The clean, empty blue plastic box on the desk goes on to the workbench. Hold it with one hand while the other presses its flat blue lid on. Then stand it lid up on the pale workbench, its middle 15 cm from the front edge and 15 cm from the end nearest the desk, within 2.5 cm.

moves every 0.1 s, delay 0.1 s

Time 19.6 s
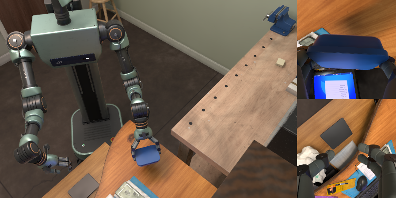C552 R405782372537592511589461525039t500471646i512527647m488527647e364749440 L494792394510581442599500517106t500564646i512441647m488440646e474780498

R537476508502499490500t500506500i500494500m500494500 L461488491500519501500
R537477510502498491500t500506500i500494500m500494500 L462490491500519501500
R538478510502498491500t500506500i500494500m500494500 L461490491500519500500
R539483510502499492500t500506500i500494500m500494500 L462492491500519500500
R541487510502499494500t500506500i500494500m500494500 L463493491500519500500
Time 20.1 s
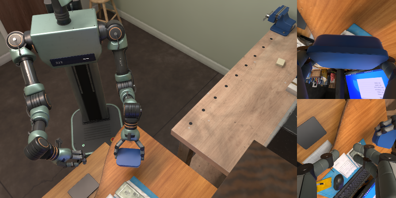C552 R426770376551584516581446525022t500480646i512518647m488518647e371743439 L473786389489581442598500481106t500564646i512441647m488440646e464778490

R542492511501500497500t500506500i500494500m500494500 L465493491500519500500
R540497511t500506500i500494500m500494500 L469493493500518500500
R534502509t500506500i500494500m500494500 L476495495500514500500
R528502507t500506500i500494500m500494500 L481495496500510501500
R519503506t500506500i500494500m500494500 L486497497500506501500
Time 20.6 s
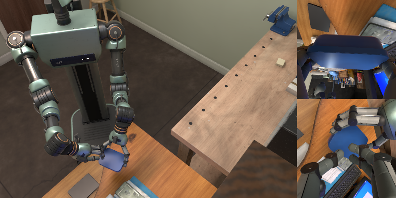C552 R449769381554582518578443525003t500489646i512509647m488509647e381735441 L456784385471581449587501451106t500564646i512441647m488440646e458774483

R511501504t500502499i500498499m500498499 L491497498
R504500503t500505498i500496498m500496498 L495498500
Rt500508496i500494497m500494497
Rt500508497i500494498m500494498
hold
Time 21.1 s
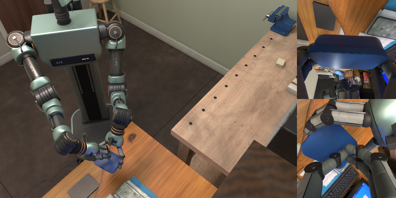C552 R452770381554582517578443525000t500495645i512504646m488504646e382733441 L453783384470581450586501449106t500564646i512441647m488440646e457773482

Rt500501500i500499500m500499500
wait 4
R498500502 L500500501
R499505502e499505499 L500505501e500506499
R499512502e499512498 L499513501e500514499
R499519502e499518498 L499520501e500520499
